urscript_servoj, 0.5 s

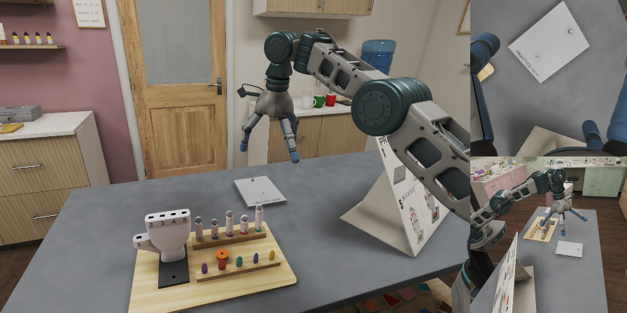R joints 55 -69 52 26 -29 95 124, 664 13 1065, 16 0 -99, 15 -99 2, 150, tips 0 -85 157, 124 0 138, 0 84 158, -124 0 138. Torso joints 580. Base. Camera 35 297 1322, 88 -25 -41, -27 -96 0
servoj([0.9617, -1.1980, 0.8993, 0.4466, -0.5039, 1.6500, 2.1570])
rq_move(17)
set_thumb([0.000, -0.085, 0.157])
set_index([0.124, 0.000, 0.138])
set_middle([0.000, 0.084, 0.158])
set_ring([-0.124, 0.000, 0.138])
set_torso([0.580])
set_base([0.000, 0.000, 0.0000])

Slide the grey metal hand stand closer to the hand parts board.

servoj([0.8990, -1.1257, 1.1104, 0.4207, -0.4330, 1.5795, 2.2053])
set_thumb([0.000, -0.084, 0.158])
set_base([0.000, 0.000, -0.0002])
